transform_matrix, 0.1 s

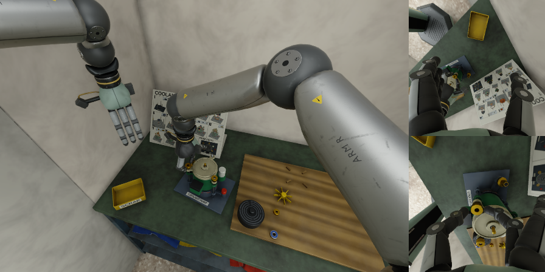R 566 57 1029, -1 1 -100, 87 -49 -1, 29, tips 0 -25 145, 23 103 129, 0 22 146, -23 102 129. L 587 246 1225, -1 0 -100, 87 49 0, 126, tips 0 76 145, 23 -74 147, 0 -74 147, -23 -74 147. Base. Head -1 45. Camera 138 1 1619, 70 -1 -71, -2 -100 0
right matrix: 0.492 0.870 -0.007 0.566 0.870 -0.492 0.012 0.057 0.007 -0.012 -1.000 1.029; gripper: 0.029; thumb: 0.000 -0.025 0.145; index: 0.023 0.103 0.129; middle: 0.000 0.022 0.146; ring: -0.023 0.102 0.129
left matrix: -0.492 0.871 -0.007 0.587 0.871 0.492 0.002 0.246 0.005 -0.005 -1.000 1.225; gripper: 0.126; thumb: 0.000 0.076 0.145; index: 0.023 -0.074 0.147; middle: 0.000 -0.074 0.147; ring: -0.023 -0.074 0.147
base: 0.000 0.000 0.000
head: -0.019 0.786

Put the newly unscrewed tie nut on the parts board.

right matrix: 0.493 0.870 -0.006 0.567 0.870 -0.493 0.012 0.058 0.007 -0.011 -1.000 1.033; gripper: 0.030; middle: 0.000 0.023 0.147
left matrix: -0.492 0.870 -0.007 0.587 0.871 0.492 0.002 0.246 0.005 -0.005 -1.000 1.225
